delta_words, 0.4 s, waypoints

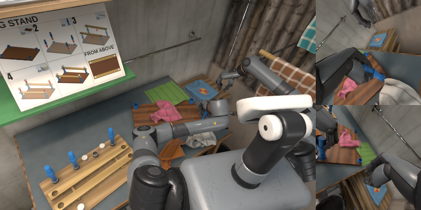R 421 754 902, 0 100 0, -91 0 40, 10, tips 17 33 124, 25 60 125, 6 60 125, -14 60 121. L 309 810 738, -6 100 7, 1 7 -100, 13, tips 15 -32 123, 25 -61 125, 6 -61 126, -13 -55 121. Base. Camera 1730, 5 71 70, 100 -7 0

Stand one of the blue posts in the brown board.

R right 0 open 1t500500500i500500500m500499500r500500500 L down 5 near 1 tipnear 1 close 13t503481494i499512496m500510496r500500500 B500500500
